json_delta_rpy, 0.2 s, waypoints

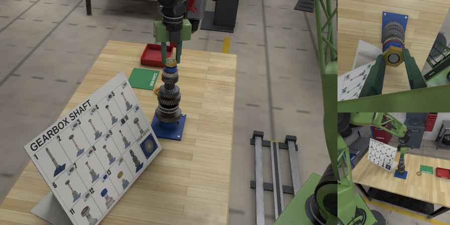R 679 52 1146, 0 0 -100, -60 -80 0, 35. Base. Camera -21 924 1772, 50 -63 -60, -76 -65 4

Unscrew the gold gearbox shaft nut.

{"arm": {"position": {"x": 0.0, "y": 0.0, "z": -0.1}, "rotation": {"roll": 0.0, "pitch": 0.0, "yaw": 8.0}, "grip": 0.25}}
